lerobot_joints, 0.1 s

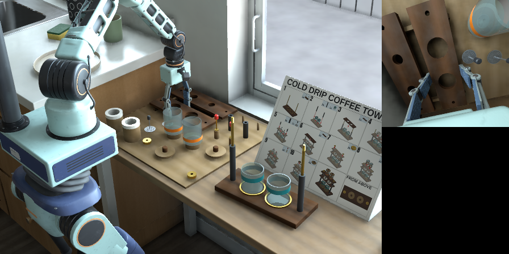R joints -29 61 -16 84 24 38 91, 566 175 772, 0 0 -100, -100 -1 0, 79. Torso joints 383. Base. Camera -690 -1292 1881, 57 63 -53, 73 -69 -4
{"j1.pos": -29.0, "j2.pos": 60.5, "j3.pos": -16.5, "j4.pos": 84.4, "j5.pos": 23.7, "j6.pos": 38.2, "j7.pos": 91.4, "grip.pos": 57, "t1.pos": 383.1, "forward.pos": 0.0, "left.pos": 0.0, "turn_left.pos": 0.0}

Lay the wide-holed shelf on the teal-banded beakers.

{"j1.pos": -29.4, "j2.pos": 58.4, "j3.pos": -17.1, "j4.pos": 85.3, "j5.pos": 23.3, "j6.pos": 39.5, "j7.pos": 91.6, "grip.pos": 49, "t1.pos": 383.2, "forward.pos": 0.0, "left.pos": 0.0, "turn_left.pos": 0.0}
